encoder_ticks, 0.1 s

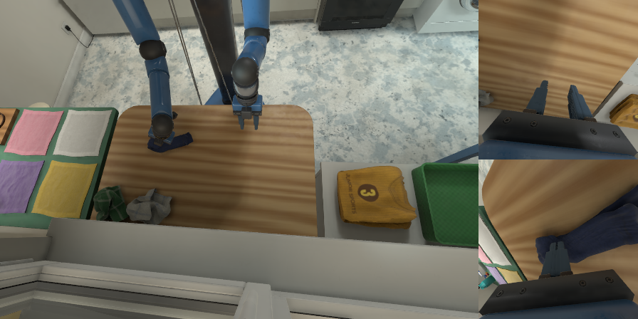R joints -15 9 81 -26 -103 24, 455 -214 175, -9 -47 -88, 18 86 -48, 2. L joints -3 -2 125 0 -109 2, 445 200 319, 24 -1 -97, 1 100 0, 41. Torso joints 717. Base. Camera 812 276 1028, -31 -14 -94, -8 99 -12
1875,2148,2975,1748,882,2321,2,2018,2025,3467,2045,810,2069,41,717,0,0,2048

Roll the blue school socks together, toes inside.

1897,2137,3014,1777,875,2293,6,2018,2025,3466,2045,811,2069,41,717,0,0,2048
